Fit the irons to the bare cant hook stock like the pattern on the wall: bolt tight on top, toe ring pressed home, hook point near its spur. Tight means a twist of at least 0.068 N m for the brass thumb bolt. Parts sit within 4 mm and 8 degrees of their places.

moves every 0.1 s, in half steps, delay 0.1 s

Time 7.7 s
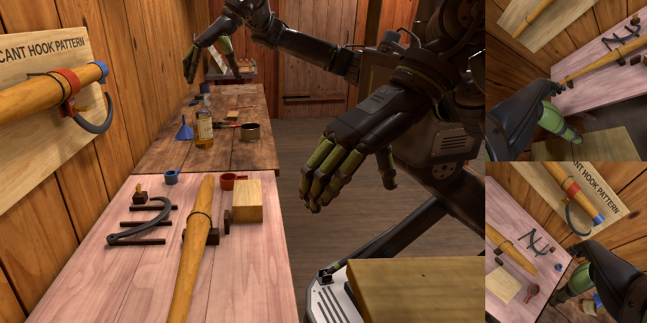C526 R483536441500600500402500479096t515488623i521606624m504606625r487607622l472604602e520517516 L536555335500600500598500521096t515512623i521394624m504394625r487393622l472396602e609554310

B502502503
B503502503
B503502503
B503502504
B503502504
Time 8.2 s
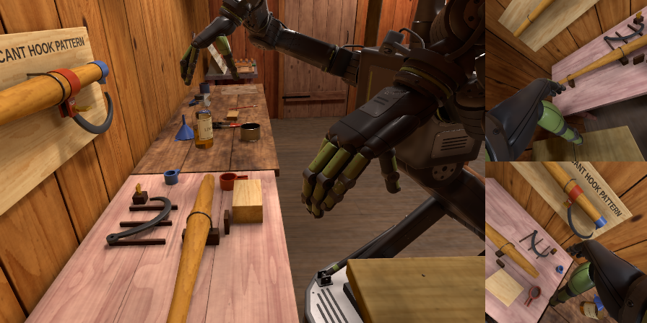C526 R481536437500600500403500477096t515488623i521606624m504606625r487607622l472604602e518517514 L536555333500600500597500522096t515512623i521394624m504394625r487393622l472396602e610554308

B504503504
B504503505
B504503505
B504503505
B504503505
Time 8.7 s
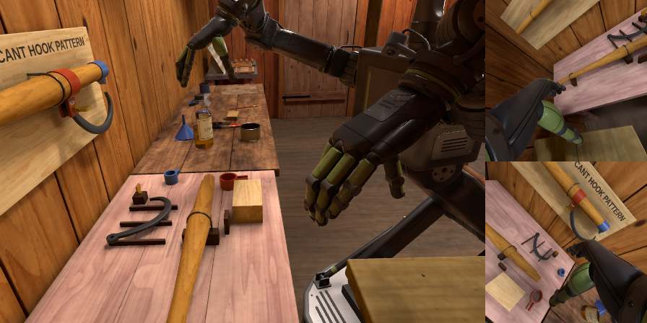C526 R480536433500600500403500476096t515488623i521606624m504606625r487607622l472604602e514517510 L536555329500600500597500524096t515512623i521394624m504394625r487393622l472396602e611554306

B504503505
B504503505
B504503505
B504503505
B504503505
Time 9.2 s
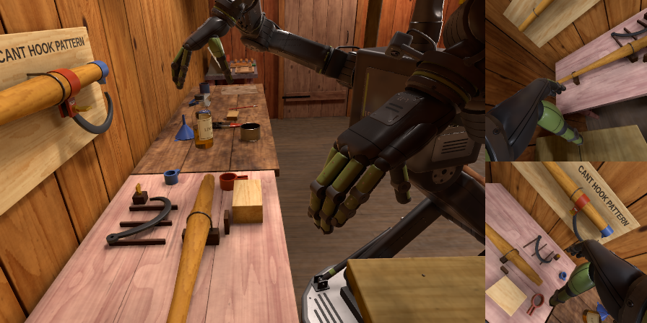C526 R478536428500600500404500474096t515488623i521606624m504606625r487607622l472604602e511517506 L537555325500600500597500526096t515512623i521394624m504394625r487393622l472396602e612554304

B504504506
B504504506
B504503505
B504503505
B504503505
